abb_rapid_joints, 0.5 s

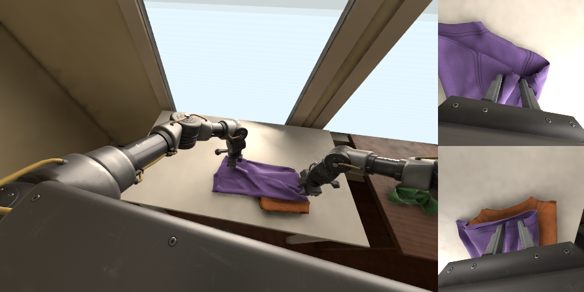R joints 74 39 -117 92 -53 -14 41, 464 -317 60, 0 0 -100, -98 -19 0, 29. L joints 65 -3 -103 49 -65 -12 52, 531 43 32, 0 0 -100, 100 -2 0, 38. Torso joints 881. Base. Head 14 54. Camera 121 18 787, 56 14 -81, 25 -97 0
T_ROB_R: MoveAbsJ [73.8,38.9,-116.8,91.9,-53.3,-13.6,40.7], vmax, fine, tool0;
T_ROB_R: g_MoveTo 29.5;
T_ROB_L: MoveAbsJ [64.8,-2.7,-103.1,49.5,-65.1,-11.7,51.6], vmax, fine, tool0;
T_ROB_L: g_MoveTo 37.7;
Set_torso [881.2];
Set_base [0.0,0.0,0.0];
Set_head [14.3,54.4];

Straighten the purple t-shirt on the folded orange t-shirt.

T_ROB_R: MoveAbsJ [73.5,39.9,-116.9,93.5,-53.0,-14.4,40.5], vmax, fine, tool0;
T_ROB_R: g_MoveTo 14.6;
T_ROB_L: MoveAbsJ [64.2,-1.5,-102.6,52.3,-64.8,-13.1,52.8], vmax, fine, tool0;
T_ROB_L: g_MoveTo 30.0;
